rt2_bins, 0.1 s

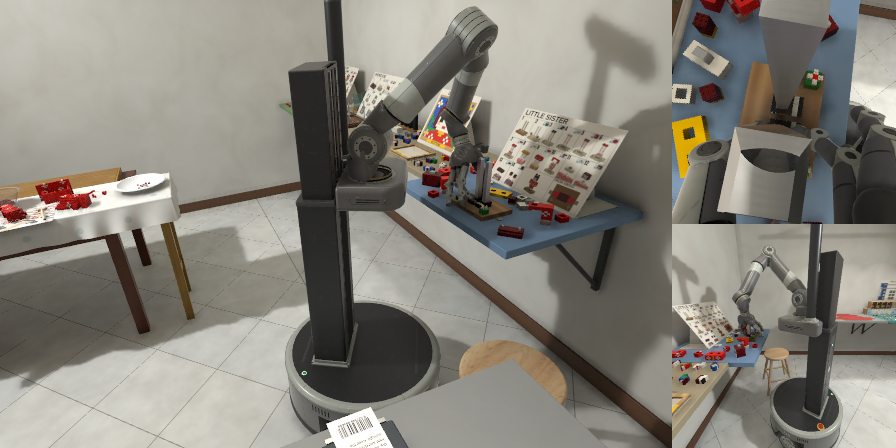R 398 181 830, 28 -37 -89, -78 -62 1, 30, tips 0 -33 177, 30 95 176, 0 21 174, -30 96 176. Base. Camera 209 -1232 1427, -19 87 -45, 98 18 -7

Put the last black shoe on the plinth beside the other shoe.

0 128 128 128 128 128 128 230 128 127 128 128 130 127 128 130 128 128 131 127 128 128 128
